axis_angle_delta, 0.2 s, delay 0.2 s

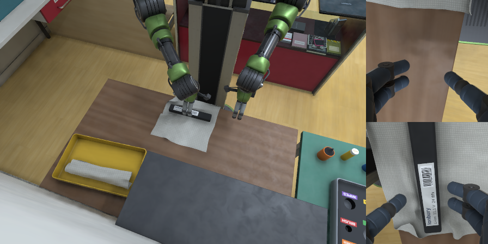R 242 -24 62, 2 0 -100, 100 -3 2, 53, tips 0 -36 145, 12 34 147, -12 35 147. L 209 188 63, 24 0 -97, -97 4 -24, 45, tips 0 31 146, 12 -31 147, -12 -31 147. Base. Camera 763 120 902, -45 -16 -88, -29 96 -2

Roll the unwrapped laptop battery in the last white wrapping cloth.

right position: 0.1 0.1 -0.3; rotation: -0.14 0.99 -0.05 0.6; gripper: 5.2; thumb: 0.0 0.0 0.0; index: 0.0 0.0 0.0; middle: 0.0 0.0 0.1
left position: -0.1 0.0 0.0; gripper: 4.5; thumb: 0.0 0.0 0.0; index: 0.0 0.0 0.0; middle: 0.0 0.0 0.0
